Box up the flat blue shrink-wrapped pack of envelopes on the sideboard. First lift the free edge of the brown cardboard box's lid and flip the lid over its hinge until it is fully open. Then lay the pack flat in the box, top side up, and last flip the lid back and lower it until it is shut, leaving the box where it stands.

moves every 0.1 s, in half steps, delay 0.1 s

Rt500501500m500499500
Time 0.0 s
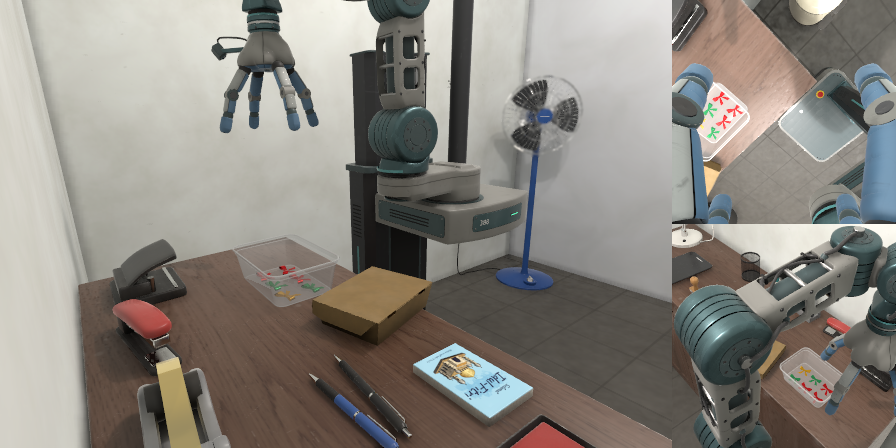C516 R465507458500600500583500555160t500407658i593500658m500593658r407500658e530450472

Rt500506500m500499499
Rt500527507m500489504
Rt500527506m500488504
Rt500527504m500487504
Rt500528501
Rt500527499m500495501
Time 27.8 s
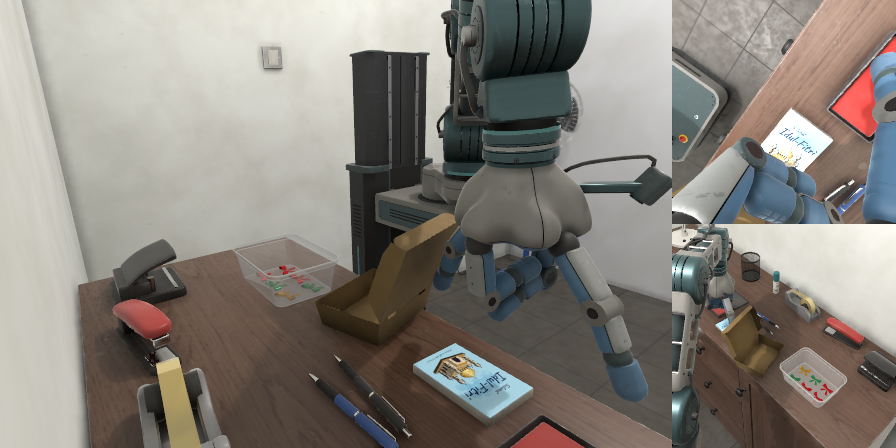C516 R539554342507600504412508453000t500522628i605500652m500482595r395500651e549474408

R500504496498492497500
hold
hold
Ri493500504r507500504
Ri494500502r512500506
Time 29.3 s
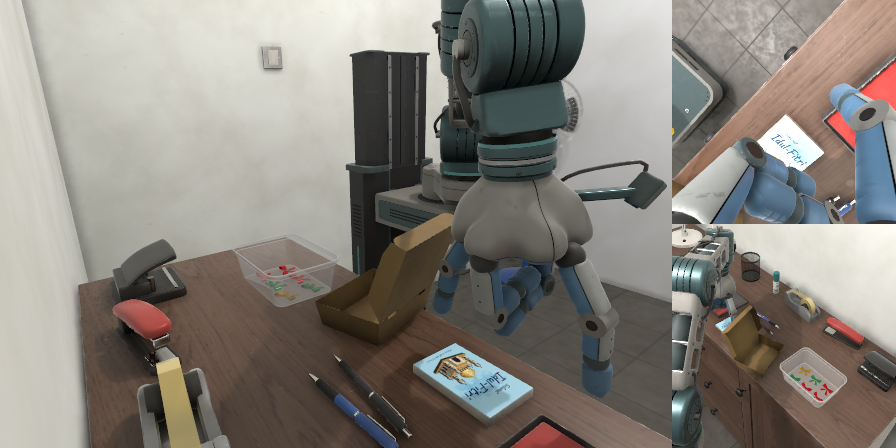C516 R539556340510599503417510445000t500522628i568500664m500482595r406500657e547476406

R498502501i495500500
R492518502i494500499
R487536506
R489542504i495500499
R494538501i495500499
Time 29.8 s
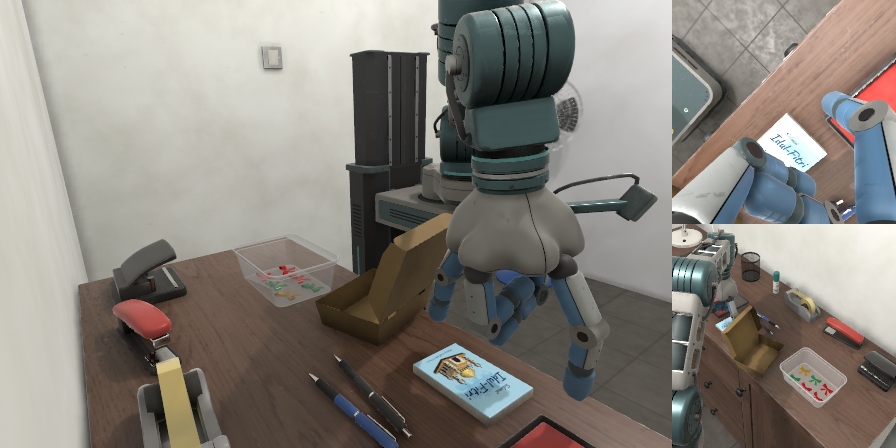C516 R537561341510599504417511445000t500522628i559500663m500482595r406500657e546477406

R498534501i494500499
R500528500
R500516500i495500499
Ri495500498
hold
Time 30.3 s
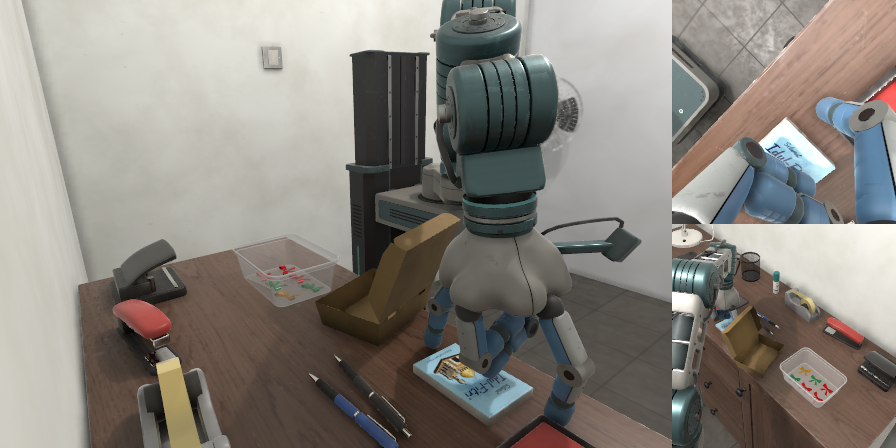C516 R536568341510599503417511445000t500522628i553500662m500482595r406500657e546479404

Ri495500498
Ri493500498r498500498
Ri494500502
Ri494500502
Ri494500502r502500500
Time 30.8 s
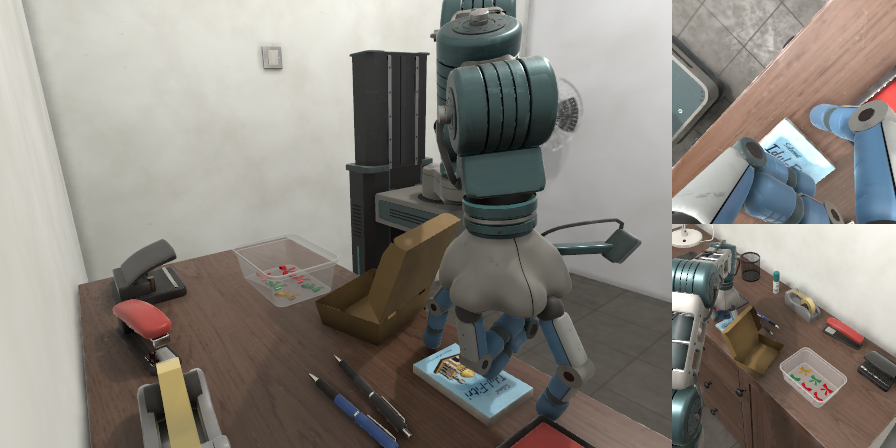C516 R536568341510599503417510445000t500522628i545500660m500482595r405500656e546479404

Ri492500501r504500501
Ri490500500r504500501
Ri490500499r504500501
Ri489500498r504500501
Ri488500498r504500501
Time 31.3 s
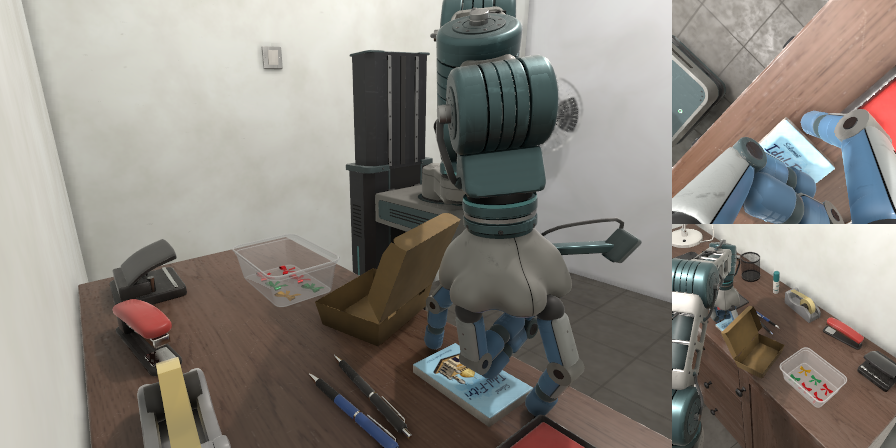C516 R536568341510599503417510445000t500522628i534500662m500482595r409500657e546479404

Ri489500498r504500500
Ri490500498r504500500
Ri489500497
Ri489500496r507500501
R500498500500502500500i491500497
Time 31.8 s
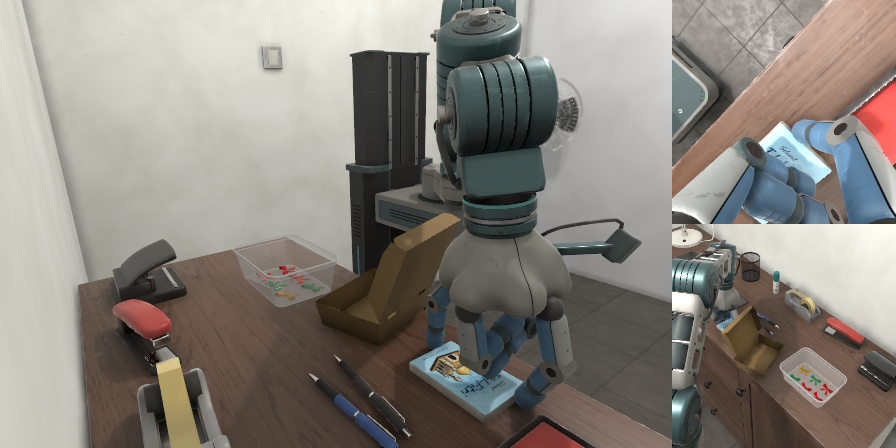C516 R536568341510599503417510445000t500522628i524500661m500482595r410500656e546479404

R500494500497510499500r509500502
R497488499494520501500
R493478500489536502500
R490470499487550501500
R488464500484556500500
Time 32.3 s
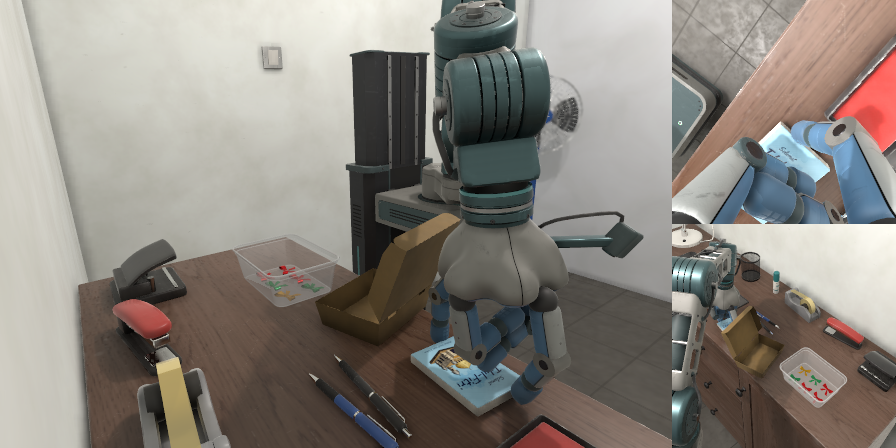C516 R535564340510599496408507462000t500522628i523500661m500482595r410500655e547473409

R487456501482560501500
R488436503482560501500
R489416504484558500500
R490396506487552501500
R489384509487546501500
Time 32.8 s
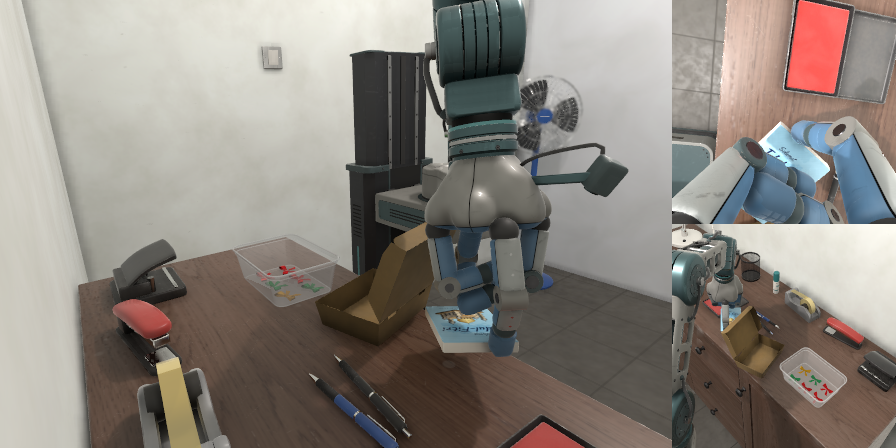C516 R531548341502597477401505515000t500522628i523500661m500482595r410500655e554462422

R480382521489540502500
R468394540491536501500
R451424567493530500500
R436458588494524501500
R426486598496518500500
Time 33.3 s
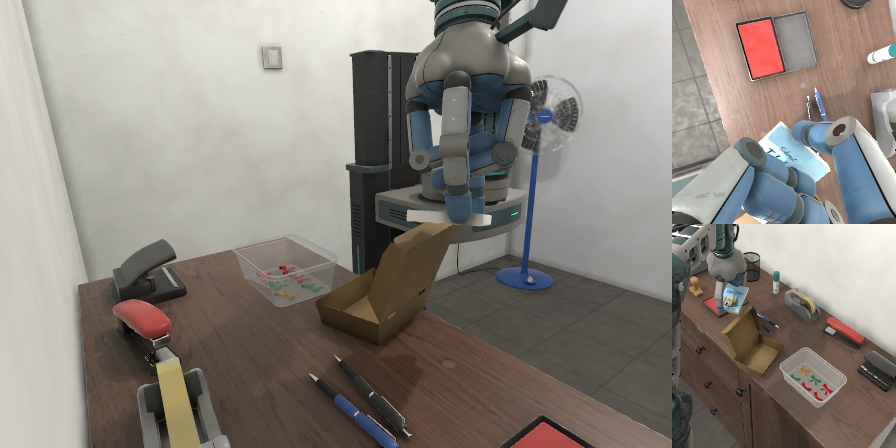C516 R524523349492595469411507544000t500522628i523500661m500482595r410500655e558455435

R428508597497516499500
R436540588497514499500
R449570570498512501500
R469596545500510500500
R486608520500508500500
